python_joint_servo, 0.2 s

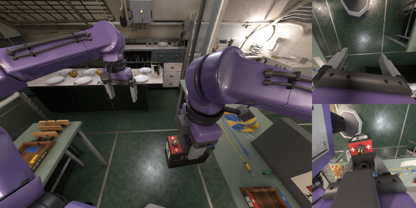R joints 125 31 99 115 -7 -124 23, 305 -43 406, -1 0 -100, 94 35 -1, 56. L joints 150 45 55 97 -9 -121 83, 457 232 423, 0 0 -100, 0 100 0, 94. Torso joints 819. Base. Head 12 41. Camera 134 19 693, 74 16 -66, 21 -98 0
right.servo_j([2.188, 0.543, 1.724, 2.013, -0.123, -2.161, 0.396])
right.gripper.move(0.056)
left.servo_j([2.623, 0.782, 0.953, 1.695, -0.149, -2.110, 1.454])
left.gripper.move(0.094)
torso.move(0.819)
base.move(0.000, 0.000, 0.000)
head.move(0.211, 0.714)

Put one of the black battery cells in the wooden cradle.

right.servo_j([2.200, 0.546, 1.727, 2.012, -0.107, -2.168, 0.400])
right.gripper.move(0.040)
left.servo_j([2.629, 0.784, 0.954, 1.704, -0.149, -2.108, 1.460])
base.move(0.051, -0.003, -0.122)
